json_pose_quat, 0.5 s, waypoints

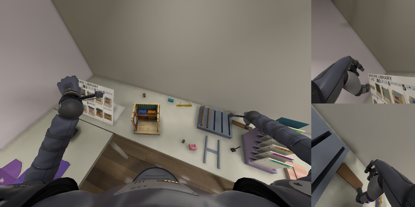R 475 -654 43, -21 -39 -90, 87 -49 1, 31, tips 16 14 114, 16 77 107, 6 43 74, -10 41 65, -21 39 59. L 529 396 352, 61 35 -71, -61 -35 -71, 28, tips 14 -18 124, 15 -76 126, 6 -44 74, -10 -40 66, -21 -39 60. Base. Head 0 52. Camera 125 0 723, 62 0 -79, 0 -100 0
{"right": {"position": [0.475, -0.654, 0.043], "rotation": [0.117, 0.840, 0.493, -0.192], "gripper": 0.031, "thumb": [0.016, 0.014, 0.114], "index": [0.016, 0.077, 0.107], "middle": [0.006, 0.043, 0.074], "ring": [-0.010, 0.041, 0.065], "little": [-0.021, 0.039, 0.059]}, "left": {"position": [0.529, 0.396, 0.352], "rotation": [0.331, -0.801, 0.462, -0.190], "gripper": 0.028, "thumb": [0.014, -0.018, 0.124], "index": [0.015, -0.076, 0.126], "middle": [0.006, -0.044, 0.074], "ring": [-0.010, -0.040, 0.066], "little": [-0.021, -0.039, 0.060]}, "base": [0.000, 0.000, 0.000], "head": [0.001, 0.908]}

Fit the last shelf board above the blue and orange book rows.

{"right": {"position": [0.476, -0.651, -0.002], "rotation": [0.111, 0.840, 0.494, -0.194], "gripper": 0.030, "thumb": [0.016, 0.016, 0.107], "index": [0.016, 0.078, 0.107], "ring": [-0.010, 0.040, 0.066]}, "left": {"position": [0.529, 0.397, 0.351], "gripper": 0.027, "middle": [0.006, -0.044, 0.073]}}
